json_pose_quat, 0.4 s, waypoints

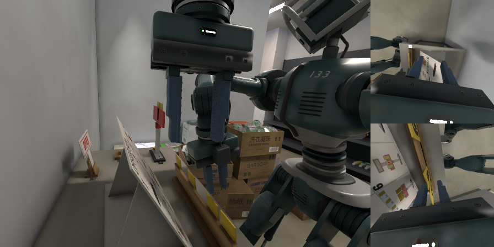R 410 109 151, -21 -3 -98, -96 -16 21, 26. L 520 266 326, 0 11 -99, 100 4 0, 44. Base. Camera 578 460 377, -21 -96 -20, -98 20 7
{"right": {"position": [0.410, 0.109, 0.151], "rotation": [0.080, 0.760, -0.641, -0.072], "gripper": 0.026}, "left": {"position": [0.520, 0.266, 0.326], "rotation": [0.040, -0.691, -0.720, -0.038], "gripper": 0.044}, "base": [0.000, 0.000, 0.000]}

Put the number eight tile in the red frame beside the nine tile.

{"right": {"position": [0.420, 0.112, 0.114], "rotation": [0.078, 0.760, -0.641, -0.071]}}
